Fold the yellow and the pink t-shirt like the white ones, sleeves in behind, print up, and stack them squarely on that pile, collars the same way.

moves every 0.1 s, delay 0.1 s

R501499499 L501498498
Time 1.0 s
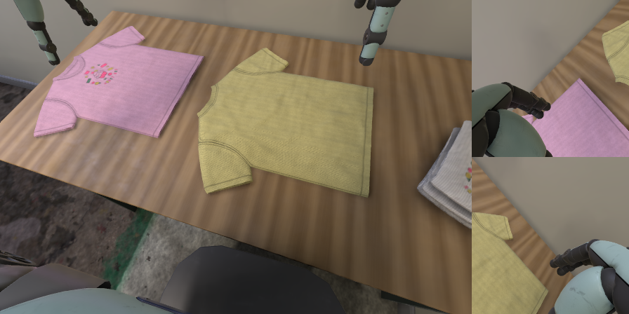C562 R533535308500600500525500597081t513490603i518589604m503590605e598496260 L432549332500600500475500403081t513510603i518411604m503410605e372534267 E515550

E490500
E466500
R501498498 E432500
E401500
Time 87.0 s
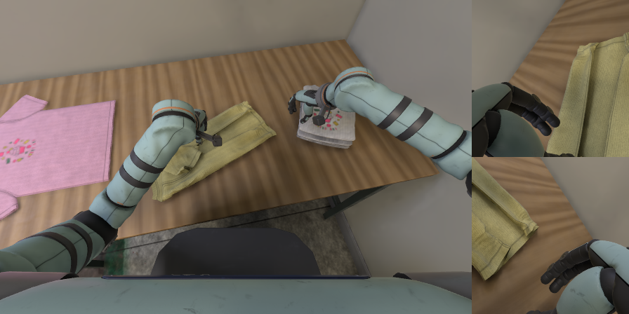C562 R546626353500600500444500583032t512518604i518562605m503562605e611581281 L477623334500600500492500400032t512483604i518439605m504438605e426614268 E500558

R491500499500485501500 L510501515500509499500
R491499499500484500500t500499500 L510501516500509499500i500499500m500499500
R490499499500483500500 L510501517501509499500
R490500499500483500500i500501500m500501500 L511501517501510499500
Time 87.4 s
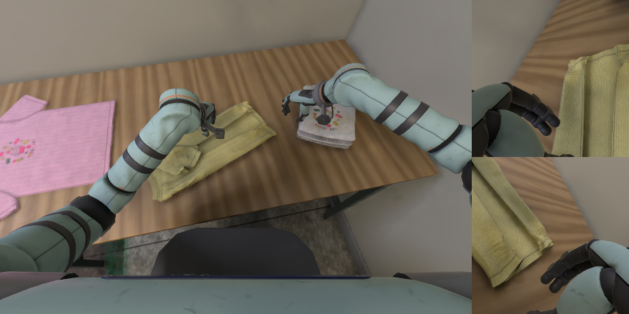C562 R543627353499600500426500567032t512517604i518562605m503562605e609580284 L481624342500600500479500402032t512483604i518438605m504438605e424611275 E500558

R490500499500483500500 L511501517500510500500
R490500499500482500500t501499500 L512501517500510500500t501501500
R491500499501482500500 L512501518501511499500
R490500499501482500500 L512501518501511499500t500501500i500499500
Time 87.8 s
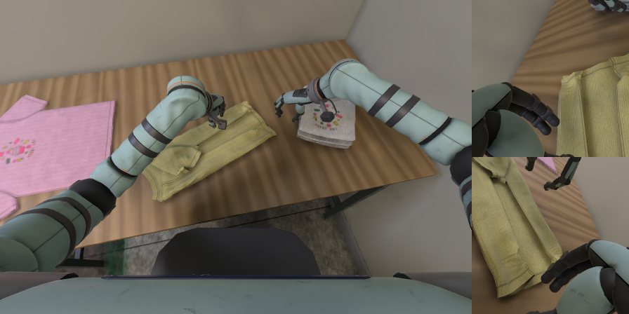C562 R538628353499600500411500545033t512517604i518563605m503563605e605580287 L487626350500600500465500406033t512483604i518438605m504437605e425606282 E500558

R490500499500482500500 L511501518501510499500
R490500499500482500500 L511501518501510500500
R490500499500483500500 L512502517500510500500
R490500499500483500500t500499500i500501500m500501500 L512501517500510499500m500499500
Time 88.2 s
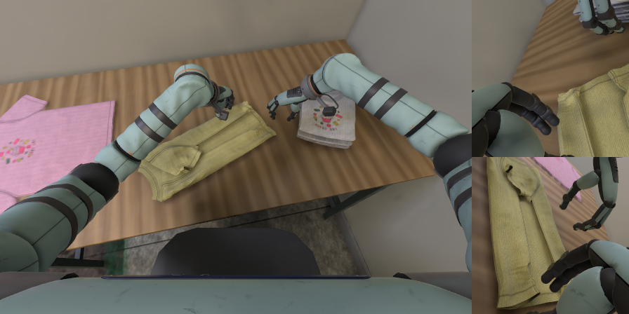C562 R534629353499600500402499518034t513516604i518563605m503563605e599581292 L492627358500600501450501413034t513484604i518437605m504437605e428601288 E500558

R491500498500483500500 L511501517501509499500
R491499499500484500500 L510501516501509500500
R491500499500485500500 L510501515501509500500
R491500499500485500500 L509500514501509500500t500501500
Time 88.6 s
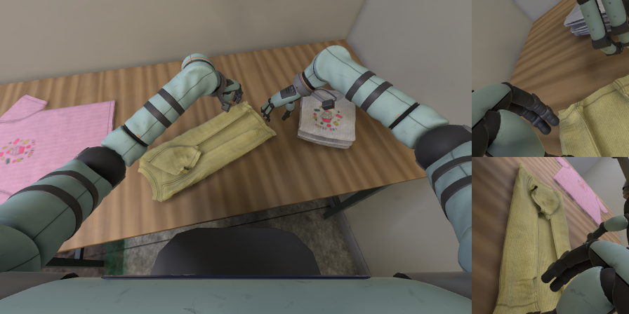C562 R530629353499600499400499493035t513515604i518563605m503564605e592580296 L497628366501600501438501422035t513484604i518437605m504436605e433595294 E500558

R492500499500486500500 L509500513500508500500
R493499499501487500500 L509500513500507499500
R493499499500488500500 L508500512500507499500
R493499499500489500500t500499500 L507500510501506500500i500499500m500499500
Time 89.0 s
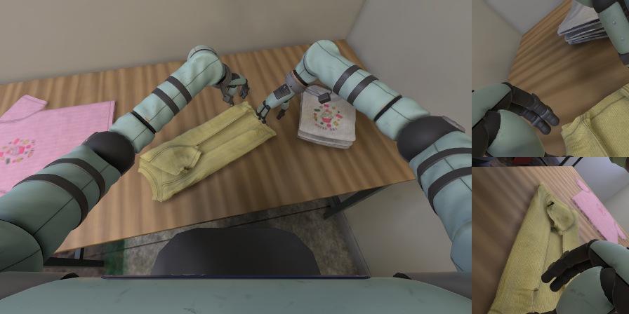C562 R527630353498600499404498471036t513515604i518564605m503564605e585580300 L502629373501600501429501430036t513485604i518437605m504436605e439590299 E500558

R495499498500491500500 L505500509501505500500
R495499498500492500500i500501500m500501500 L505499507500505500500t500501500
R496499499500493500500 L505499505500504500500
R497499499501494499500 L504499504501503500500
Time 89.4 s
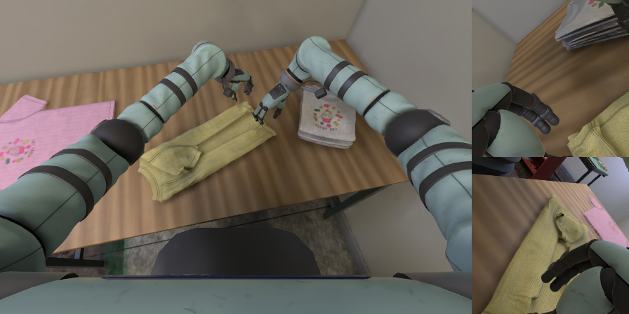C562 R525630353498600499409498459036t513515604i518564605m503564605e580579303 L504630377501600501423501436037t512485604i518436605m504436605e445584302 E500558

L502499503501502500500
R498498498500498500500 L500499501
hold
R499499499
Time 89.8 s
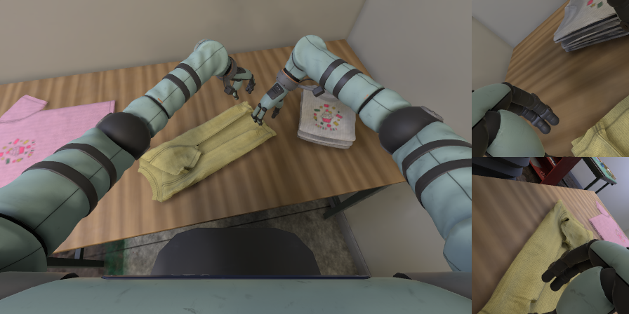C562 R524630353498600499413498452037t513515604i518564605m503565605e577578304 L506631379501600501421502439037t512486604i518436605m504435605e448582304 E500558

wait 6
L499498498
hold
hold
hold
R500504498e496509500 L499504498500501500500e502506501
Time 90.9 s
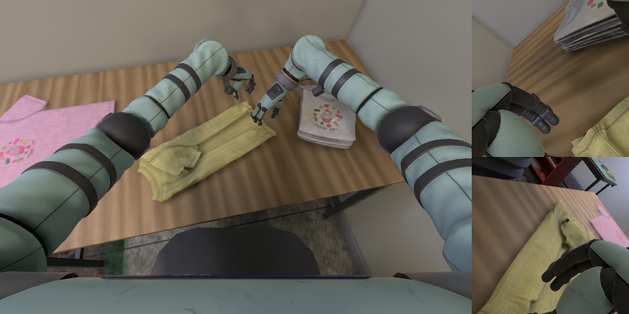C562 R524630353498600499413498451037t513515604i518564605m503565605e577578304 L506630379501600501421502439037t512486604i518436605m504435605e448582304 E500558

R500514498e497523500 L499514498e503518501
R499521499e497531501 L500522499499500500500e503528501
R499523500e499531502 L500523499e501531502
R500520500500500500500e501528503 L499520499e498530502
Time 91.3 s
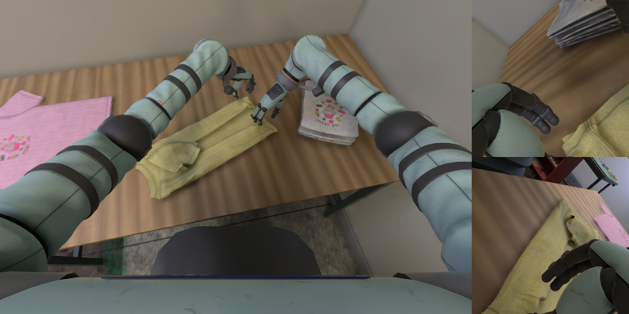C562 R524631351498600499413498451037t513515604i518564605m503565605e577581302 L506632377501600500420501440037t512486604i518436605m504435605e449584302 E500558

R500513499e504525504 L499513499501500500500e497529503
R499504498e504515503 Le498519502
hold
R500496498
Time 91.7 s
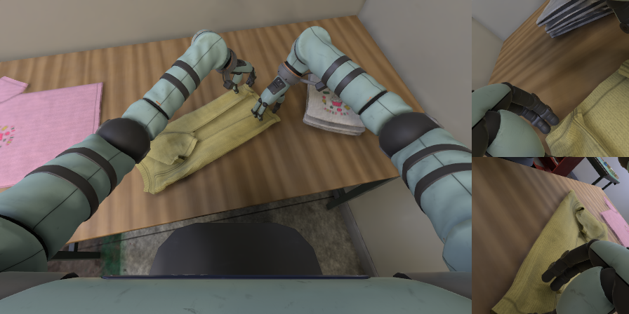C565 R524629346498600499413498451037t513515604i518564605m503565605e579583298 L506629373501600501420501440037t512486604i518436605m504435605e447587297 E500558

R500498498
L499499498
hold
R499502499 L499502499
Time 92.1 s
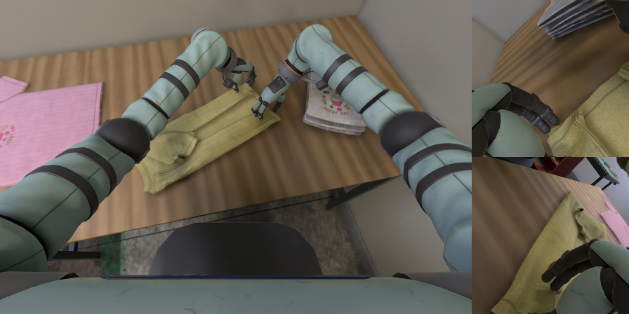C564 R524629347498600499413498451037t513515604i518564605m503565605e579582298 L506629373501600501420502440037t512486604i518436605m504435605e447587298 E500558

R499506499 L500506499
R500508499 L500508498
R500509498 L499508498
R500506498 L499505498
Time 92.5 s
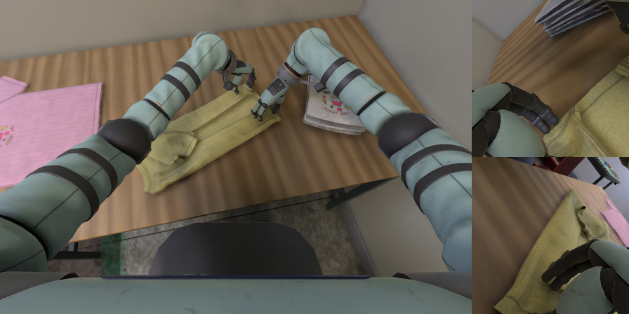C565 R524631347498600499413498451037t513515604i518564605m503565605e578583298 L506631373501600501420502440037t512486604i518436605m504435605e448587298 E500558

L499502498
hold
Rt500499500
hold
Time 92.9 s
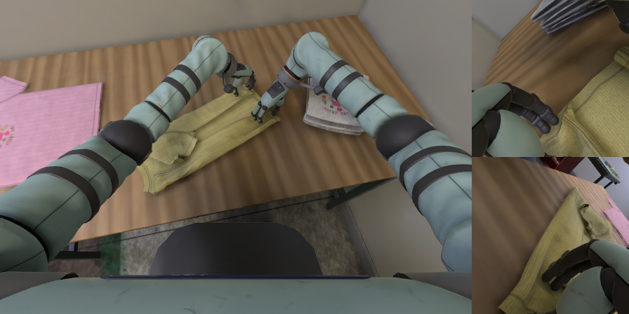C565 R524633347498600499413498451037t513514604i518564605m503565605e578584298 L506633373501600501420502440037t512486604i518436605m504435605e448588297 E500558

R499500499 L500499499
L500501499
R500500499 L499502499
R500501499 L499502499
L499502498i500499500
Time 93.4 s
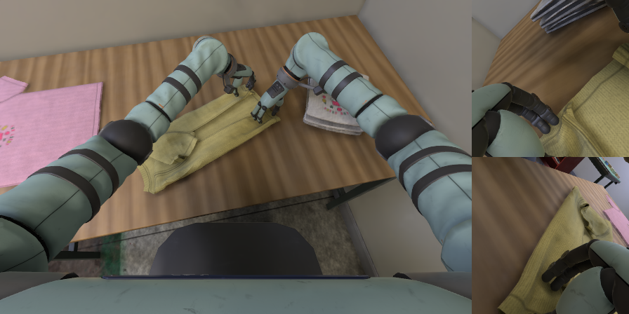C564 R524633347498600499413498451038t513514604i518564605m503565605e577584298 L506634373501600501420502440037t512486604i518436605m504436605e448588298 E500558

hold
R500501499 L499502499
Lt501501501
hold
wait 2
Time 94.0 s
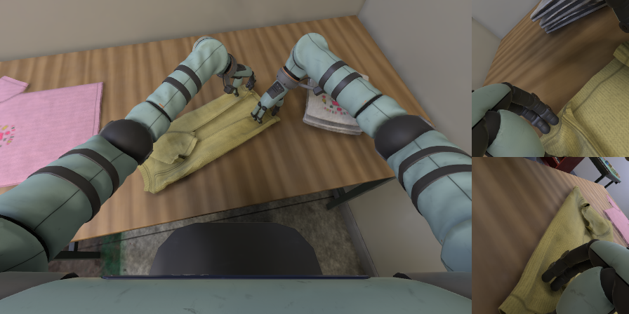C564 R524634347499600499413498451038t512514604i518564605m503564605e577584298 L506634374501600501420502440037t512485605i518436605m504436605e449588298 E500558

Rt500500501i500499500m500499500 Lt501499500
R499501499t500503500i500498500 Lt501497500i500501500
Rt501508499i500495499m500497499 L498502498t501492499i500504500m500502500
R498501498t501515497i500490498m500495499 L498502497t501486497i500509499m500505499
R497500498t502520495i500487497m500493498 L498502497t502479494i499513497m500508498
R498500498t502520494i499487497m500492498 L497502498t502479494i499514497m500508499
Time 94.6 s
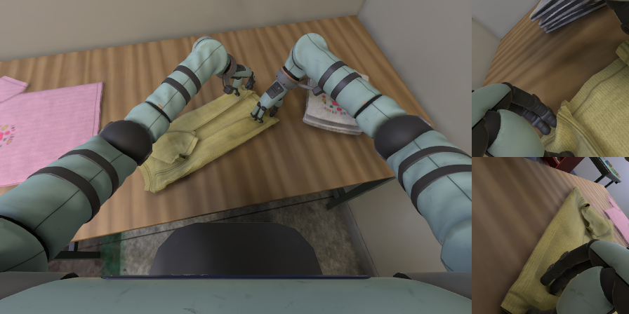C564 R523634347499600499413498451028t513520604i518559605m503562604e577584298 L506634373501600501420502440029t513480604i518439605m504437605e448588298 E500558

R498500498t501512497m500494499 L497501498t501486496m500506499
R498500497i500495499m500496500 L497500497t500494499m500504500
R498500497t500501501i500497500 L497500497t500498500i500504499
R498500498m500498501 L497501497t500499501i500503500m500502501
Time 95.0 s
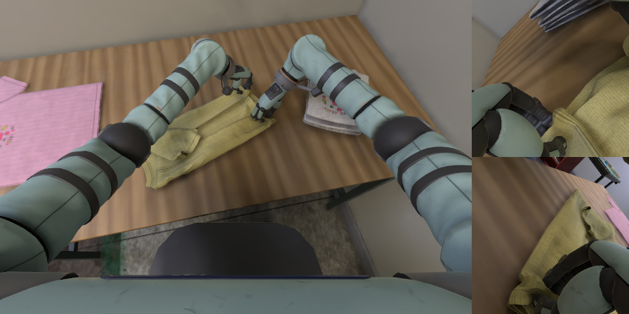C564 R522634346498600499413498451005t514534601i517550603m503554603e577585298 L505634372501600501420502440006t514465601i517449603m504445603e447589297 E500558

R498500498t500500501 Lm500502501
R498501498i500499501 L497501497t500499500m500502500
R498501498m500499500 L497502497t500498500i500504499m500503500
R497501498t500504499i500497499m500498500 L497502497t500497499i500505499m500503500
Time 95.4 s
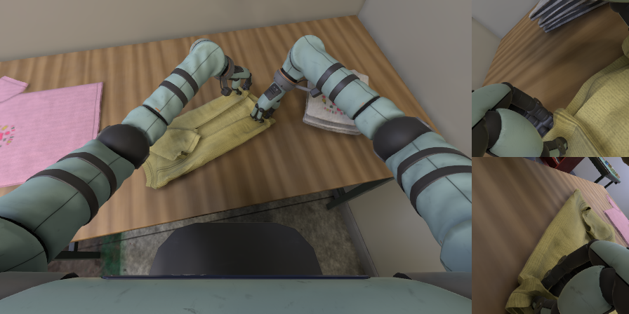C564 R522634346498600499413498451006t513532602i517548604m503552604e577585298 L504634372502600501420502440006t514466602i517449604m504446604e446590297 E500558

Rt500505499i500497499 L497502497t500496499m500503500
R497501498t501510497i500494498m500496500 L497502497t501489496i500510497m500506499
R497501498t501511496i500493498 L497502497t501488495i500511496
R497501498t502517493i500489496m501494498 L496502498t502483492i500514494m500508497
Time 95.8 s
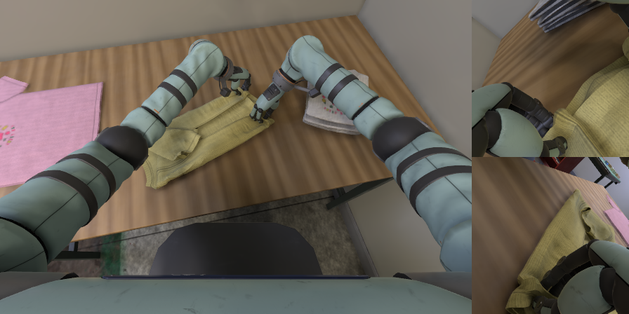C564 R521634346498600499413498451003t513533602i517548604m503550604e576585298 L504634371502600501420502440003t514465602i517449604m503449604e445590296 E500558

Rt502518492i499488495m501494498 L496502498i500515494
R498501498t502521490i499486494m500494497 Lt502482491i499516494
Rm500493498 L497501498m501507498
Rt502521490i499485494 Lt502481491
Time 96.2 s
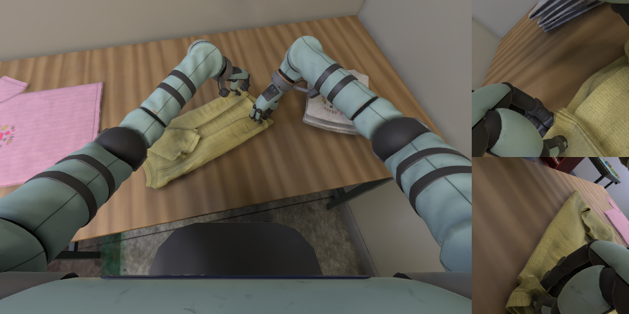C564 R520634345498600499413498451002t514533602i518547604m503548604e576585298 L503634371502600501420502440002t514464602i517450605m503450604e445591296 E500558

Rt502522489i498485493m500493497 L498502498i500517493m501507497
Ri499484493 Lm500508497
Lt502480490
hold
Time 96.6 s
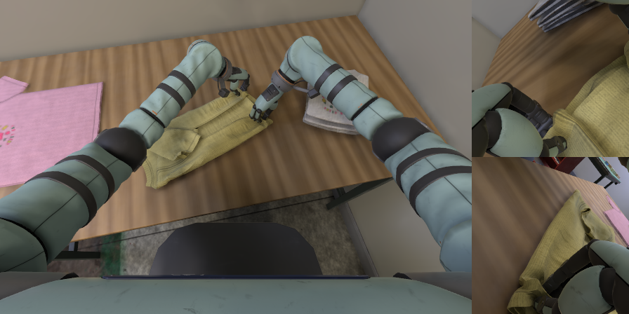C564 R520634345498600499413498451001t512533603i514547604m503547604e576585298 L503634371502600501420502440002t513464602i515450605m503451604e444591296 E500558

Rt504523489m501493497
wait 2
R499496499501500499500 L498496499500500500500
R499490499 L497491499501500499500
R498486498501500499500 L497486498i502518493e492497502
R497483497t504523489i503483493 L498483497501500499500e489494505
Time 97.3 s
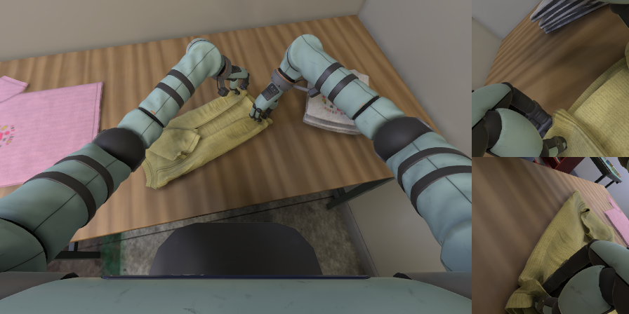C565 R520632345499600500413499451001t512534603i514547604m503547604e577585297 L502633371502600502420503440002t513465602i515450605m503451604e443591295 E500558

R496482496501500499500 L497482496e490495504
R496483496501500498500 L496483496501500498500t501479489m501508496e492497502
R495482496t504524488i503483492m501492496 L495482495e492498500
R493482495500500499500m501492497 L493482494501501499500t501478489
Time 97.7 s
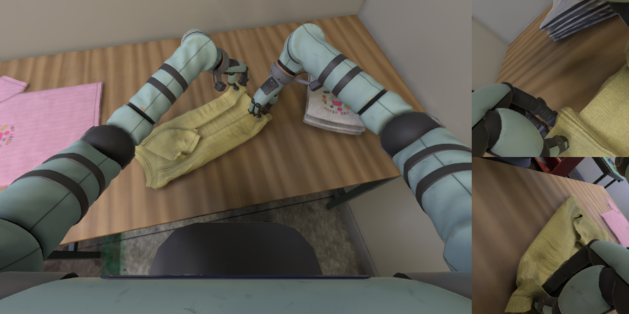C565 R519626344501600501413501451001t512533603i514547605m503547604e579582298 L501626370503600503420505440001t515465602i521451605m503451604e438590296 E500558

R492482494501500498500 L491482494501501498500
R491481493501499498500 L491481493
R490481492501499498500i500482492m500492496 L489481492501500499500
R488482491 L489482491501501498500
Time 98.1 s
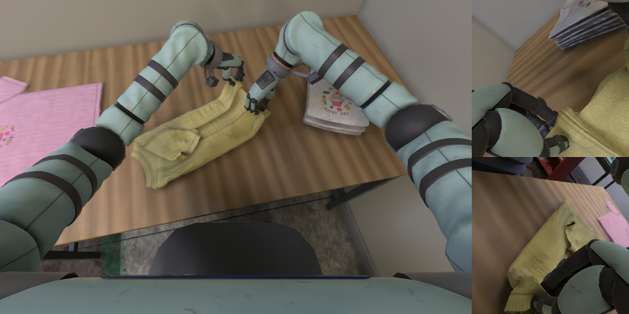C564 R515618342504600502413504451001t513533603i516547605m504546605e580579300 L498618367506600505420508440001t515465602i521451605m504451604e433590295 E500558

R486482490501500499500 L487483491501501498500
R485483489501500498500t503525488 L485482490501500498500
R484483488501500498500m500491496 L484483488501500498500
R482484487501500498500 L483485487501501498500
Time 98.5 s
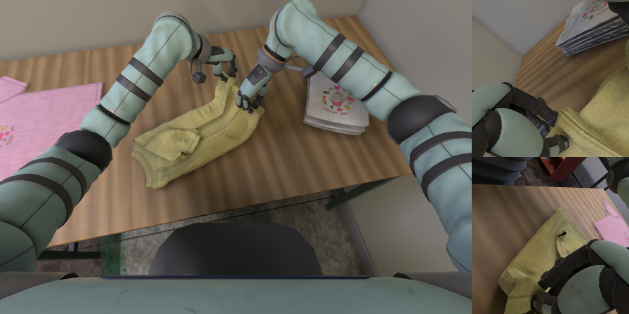C564 R511612339506600504413507451000t514533603i519546605m504546605e579575302 L493612364509599506420511441001t515465603i521451605m504451604e426591293 E500558

R481485486 L481485487
R480486486501500498500i497482491 L480486486501501498500
R479488486501499498500 L480487485
R478489484501499498500 L478489485501500498500
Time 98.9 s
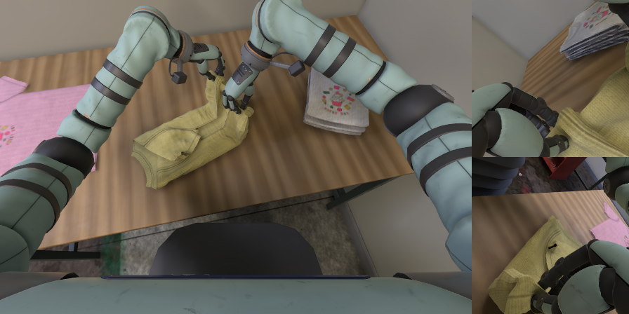C564 R502605333510599506414511451000t514534604i519546605m503546605e575572305 L484605358512599509420515442001t515465602i521451605m504451604e417592290 E500558

R478490484t503525487 L477491484501500498500
R477492483501500499500 L477492483501501498500e482504486
R476494483501500498500 L477494483501501498500e482505484
R478495484501500498500 L478495485e482503484
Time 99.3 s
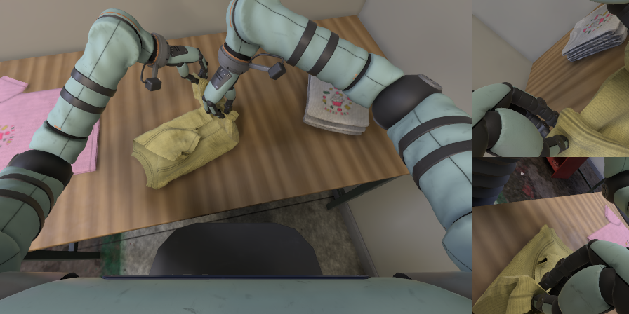C564 R492601326512599507414514451000t513534603i518547605m503546605e569569307 L475601352515598510420518443001t515465602i521451605m504451604e408593284 E500558

R487497490 L486497490500500499500
R496498496
hold
hold
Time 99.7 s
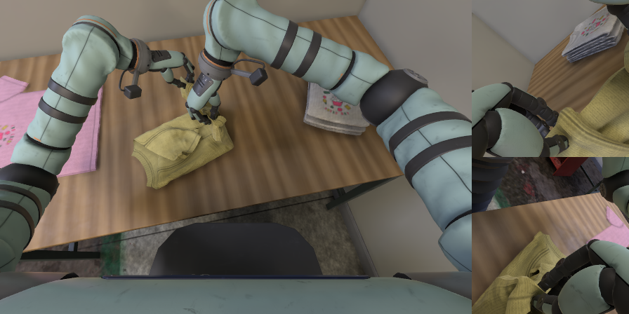C564 R486600322514599508415517451000t513534603i518547605m503546605e565568308 L469600348517598511420520443001t515465602i521451605m504451604e403594279 E500558

hold
hold
R501499498 L501498499
R502499499 L502498500
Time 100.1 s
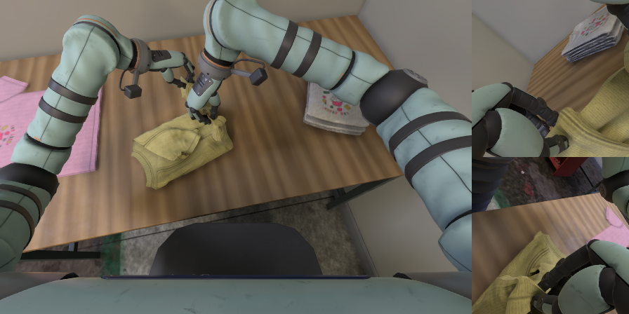C564 R486600322514599508415516451000t513534603i518547605m503546605e564568308 L468600348517598511420520443001t515465602i521451605m504451604e403594279 E500558

hold
hold
hold
hold
